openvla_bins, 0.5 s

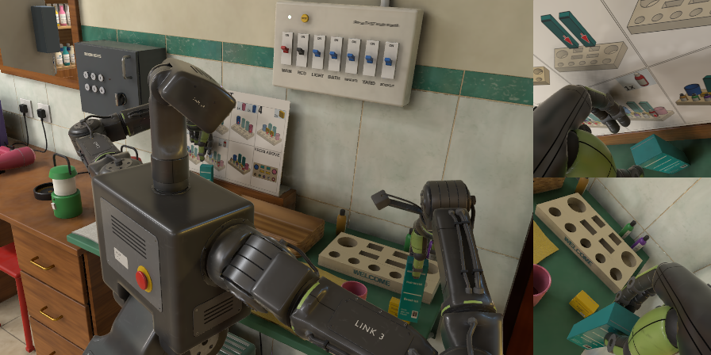R 299 177 914, -4 92 39, 32 -36 88, 20, tips 15 28 125, 23 63 125, 6 64 125, -10 43 56, -22 41 51. L -204 -77 1513, -4 92 39, -12 38 -92, 46, tips 15 -16 124, 23 -77 125, 6 -78 125, -10 -40 66, -21 -39 60. Base. Camera 1559, 4 -92 -39

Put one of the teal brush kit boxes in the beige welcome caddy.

144 95 179 127 145 136 14 128 128 128 128 128 128 128 128 128 128 128 128 128 128 128 129 128 129 128 128 128 124 128 128 128 128 128 128 128 128 128 128 128 128 128 128 128 128 128 128
